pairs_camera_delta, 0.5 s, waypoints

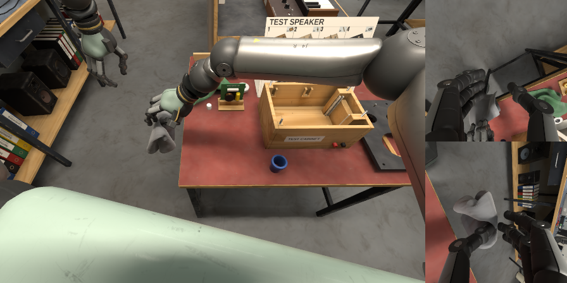R -170 -69 593, -66 37 66, -75 -39 -54, 3, tips 0 -12 143, 23 22 146, 0 9 148, -23 18 146. L -321 -220 614, -1 53 85, 56 -70 45, 40, tips 0 30 145, 23 -28 146, 0 -28 146, -23 -28 147. Base. Camera 1404, 0 -53 -85

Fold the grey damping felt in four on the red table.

R: position x=-1 y=+30 z=+48 rotation rx=+0.2 ry=-0.7 rz=+0.4 grip=-3 thumb thumb_x=+0 thumb_y=+3 thumb_z=-1 index index_x=+0 index_y=-1 index_z=+0 middle middle_x=+0 middle_y=-6 middle_z=-3 ring ring_x=+0 ring_y=+0 ring_z=+0 | L: position x=+0 y=+0 z=+0 grip=-1 thumb thumb_x=+0 thumb_y=+0 thumb_z=+0 index index_x=+0 index_y=+0 index_z=+0 middle middle_x=+0 middle_y=+0 middle_z=+0 ring ring_x=+0 ring_y=+0 ring_z=+0 | base forward=+0 left=+0 turn_left=+0.0
